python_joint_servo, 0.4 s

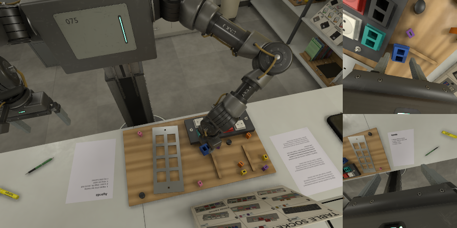R joints 123 33 -102 140 -72 22 -162, 367 -202 428, 0 0 -100, 0 -100 0, 110. L joints 71 48 -113 108 -57 -23 71, 397 332 77, 0 0 -100, 96 28 0, 54. Torso joints 849. Base. Camera 745 130 935, -54 7 -84, 20 98 -4
right.servo_j([2.148, 0.570, -1.781, 2.445, -1.263, 0.392, -2.827])
right.gripper.move(0.110)
left.servo_j([1.240, 0.838, -1.969, 1.876, -0.999, -0.396, 1.247])
left.gripper.move(0.054)
torso.move(0.849)
base.move(0.000, 0.000, 0.000)

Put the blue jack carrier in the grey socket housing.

right.servo_j([2.148, 0.571, -1.781, 2.446, -1.263, 0.392, -2.828])
left.servo_j([1.190, 0.818, -1.970, 1.812, -0.948, -0.405, 1.197])
